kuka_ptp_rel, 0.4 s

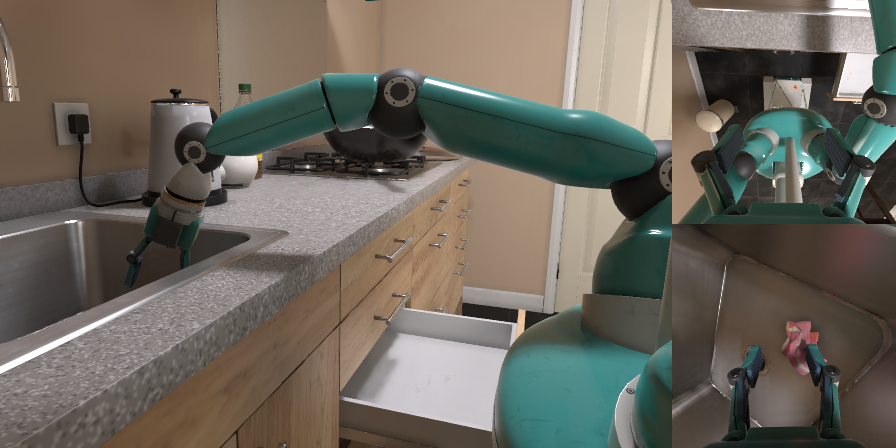R joints -11 70 44 -28 48 87, 747 -84 842, 40 4 -91, -83 -42 -38, 56. L joints -43 19 69 -15 106 41, 371 43 1217, 0 0 -100, 0 -100 0, 96. Torso joints 501. Camera 206 532 1103, 35 -91 -21, -93 -36 0

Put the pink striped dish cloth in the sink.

R: PTP_REL {A1 -2.00, A2 -10.06, A3 6.75, A4 0.61, A5 3.66, A6 0.17}
R: GRIP(96.0)
